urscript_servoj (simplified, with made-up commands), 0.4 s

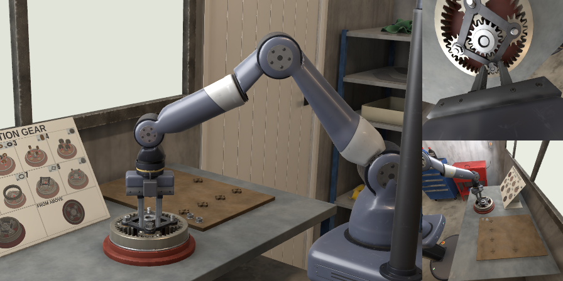R joints -37 50 67 0 63 83, 495 332 89, 1 0 -100, -71 -70 0, 27. Torso joints 542. Base. Camera -532 1414 673, 60 -76 -25, -78 -62 2
servoj([-0.6522, 0.8734, 1.1720, -0.0050, 1.0914, 1.4440])
rq_move(192)
set_torso([0.542])
set_base([0.000, 0.000, 0.0000])

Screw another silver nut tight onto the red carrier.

servoj([-0.6537, 0.8730, 1.1739, -0.0083, 1.0894, 0.4991])
set_base([0.000, 0.000, 0.0001])
